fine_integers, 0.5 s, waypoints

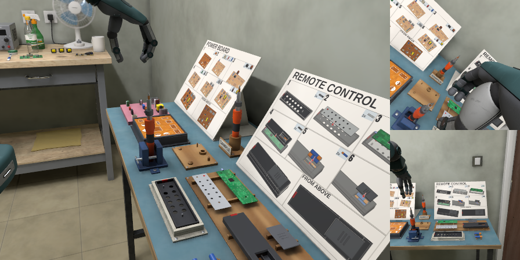R 477 162 300, 0 2 -100, 95 31 0, 40, tips 15 20 124, 24 74 125, 6 74 125. Base. Camera 614 -568 431, 2 92 -40, 100 -1 2
47670,16178,29962,-18414,-25322,-196,3954,1531,1975,12421,2369,7420,12532,643,7438,12535,0,0,0

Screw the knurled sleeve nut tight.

47023,15989,31185,-18155,-25666,-8,3984,1548,1949,12418,2365,7459,12529,638,7462,12471,3,0,0
